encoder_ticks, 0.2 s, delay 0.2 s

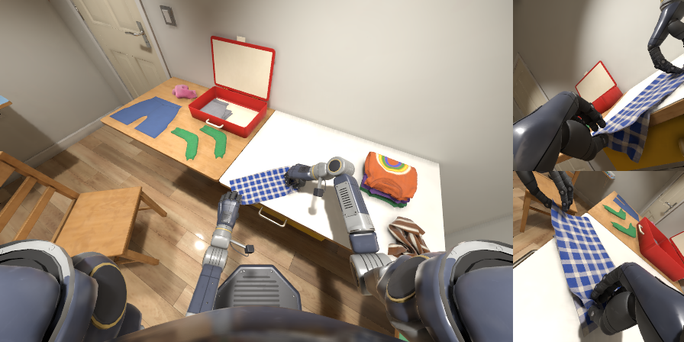R joints 46 24 -50 81 53 -74 -60, 493 -157 778, 4 7 -100, 50 86 8, 12, tips 15 33 123, 21 60 126, 3 62 126, -13 62 122, -29 67 110. L joints 26 -33 -25 91 -30 26 13, 417 75 784, 75 -13 -64, -63 11 -76, 10, tips 16 -36 123, 21 -60 126, 3 -63 127, -13 -64 123, -29 -66 110. Torso joints 580. Base. Head 0 54. Camera 105 -1 1431, 58 0 -81, 0 -100 0
2573,2319,1484,2975,2656,1202,1370,12,15,33,123,21,60,126,3,62,126,-13,62,122,-29,67,110,2344,1678,1758,3079,1701,2346,2198,10,16,-36,123,21,-60,126,3,-63,127,-13,-64,123,-29,-66,110,580,0,0,2048,2049,2667

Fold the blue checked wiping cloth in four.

2587,2313,1485,2983,2650,1191,1362,35,15,21,124,20,72,126,4,72,125,-12,72,121,-27,74,110,2339,1669,1765,3085,1700,2350,2198,35,15,-22,124,21,-72,125,4,-72,125,-12,-71,122,-27,-74,110,580,0,0,2048,2050,2667
